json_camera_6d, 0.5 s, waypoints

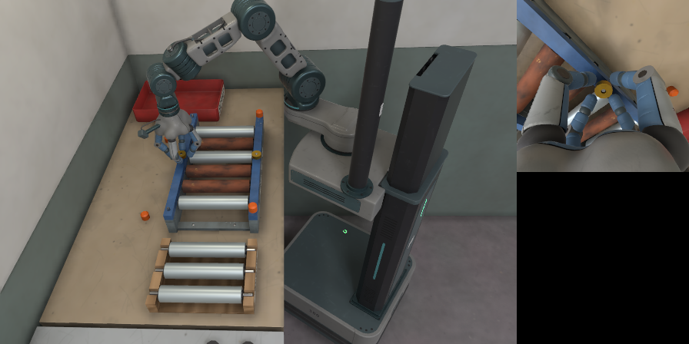R -240 -59 1250, 6 70 71, 2 -71 70, 36, tips 0 -28 157, 28 0 158, 0 28 157, -28 0 157. Base. Camera 933, -5 -70 -71
{"arm": {"position": [-0.240, -0.059, 1.250], "rotation": [-0.998, 0.028, 0.054, 0.018, -0.709, 0.705], "gripper": 0.036, "thumb": [0.000, -0.028, 0.157], "index": [0.028, 0.000, 0.158], "middle": [0.000, 0.028, 0.157], "ring": [-0.028, 0.000, 0.157]}, "base": [0.000, 0.000, 0.000]}

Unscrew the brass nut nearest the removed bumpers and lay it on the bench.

{"arm": {"position": [-0.240, -0.060, 1.250], "rotation": [-0.599, -0.540, 0.591, 0.798, -0.456, 0.394], "gripper": 0.025, "thumb": [0.000, -0.022, 0.157], "index": [0.021, 0.000, 0.158], "middle": [0.000, 0.021, 0.157], "ring": [-0.021, 0.000, 0.157]}, "base": [0.000, 0.000, 0.000]}
